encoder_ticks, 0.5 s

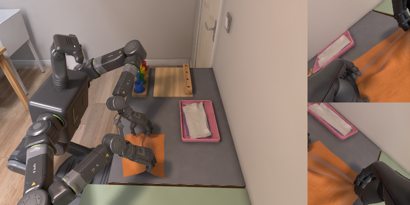R joints 111 66 -90 127 68 -66 54, 496 -212 61, 1 6 -100, 97 23 2, 0, tips 15 46 121, 21 59 125, 4 57 124, -13 54 122, -27 56 109. L joints 128 10 -108 120 68 -82 121, 441 -28 33, 1 -3 -100, -99 -11 -1, 56, tips 15 -11 124, 21 -82 126, 4 -82 126, -13 -82 122, -27 -83 109. Torso joints 135. Base. Camera 633 -726 891, -12 73 -67, 99 14 -4
3307,2798,1023,3487,2821,1297,2658,0,15,46,121,21,59,125,4,57,124,-13,54,122,-27,56,109,3499,2160,814,3418,2826,1119,3423,56,15,-11,124,21,-82,126,4,-82,126,-13,-82,122,-27,-83,109,135,0,0,2048

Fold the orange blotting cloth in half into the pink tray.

3307,2798,1023,3487,2820,1297,2658,0,19,68,110,20,43,119,4,52,121,-13,54,122,-27,55,109,3482,2148,789,3418,2797,1129,3446,44,15,-15,124,21,-79,125,4,-78,125,-13,-78,122,-27,-80,109,135,0,0,2048
